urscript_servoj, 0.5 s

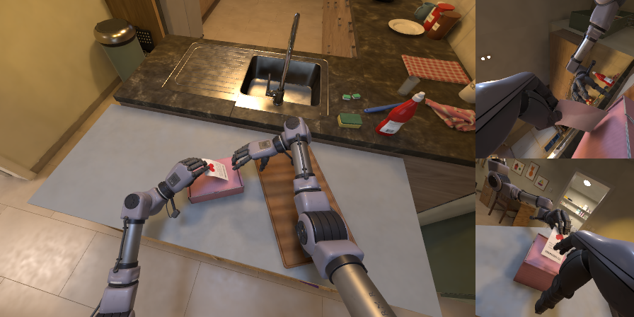R joints 50 -4 49 59 -100 -80, 593 -42 948, -13 39 -91, -8 91 40, 96, tips 15 -12 123, 26 106 124, 5 106 126, -16 106 122, -39 98 105. L joints 8 13 97 108 -49 -97, 569 118 989, 68 -62 -40, -10 46 -88, 0, tips 15 -39 123, 21 -50 125, 5 -51 125, -11 -47 120, -28 -48 109. Torso joints 498. Base. Head 0 58. Camera 229 0 1597, 53 0 -85, 0 -100 0
servoj([0.8685, -0.0732, 0.8505, 1.0255, -1.7505, -1.3974]) # right
rq_move(0) # right
set_thumb([0.015, -0.012, 0.123]) # right
set_index([0.026, 0.106, 0.124]) # right
set_middle([0.005, 0.106, 0.126]) # right
set_ring([-0.016, 0.106, 0.122]) # right
set_little([-0.039, 0.098, 0.105]) # right
servoj([0.1341, 0.2309, 1.6853, 1.8799, -0.8529, -1.6894]) # left
rq_move(255) # left
set_thumb([0.015, -0.039, 0.123]) # left
set_index([0.021, -0.050, 0.125]) # left
set_middle([0.005, -0.051, 0.125]) # left
set_ring([-0.011, -0.047, 0.120]) # left
set_little([-0.028, -0.048, 0.109]) # left
set_torso([0.498])
set_base([0.000, 0.000, 0.0000])
set_head([0.0001, 1.0129])

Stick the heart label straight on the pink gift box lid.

servoj([0.8354, -0.1541, 0.8249, 0.9599, -1.6752, -1.4194]) # right
set_thumb([0.015, -0.011, 0.123]) # right
set_index([0.026, 0.105, 0.125]) # right
set_little([-0.040, 0.102, 0.103]) # right
servoj([0.1357, 0.2644, 1.5762, 1.9957, -0.8900, -1.8194]) # left
set_thumb([0.017, -0.048, 0.121]) # left
set_index([0.020, -0.044, 0.123]) # left
set_middle([0.005, -0.047, 0.123]) # left
set_base([0.000, 0.000, -0.0004])
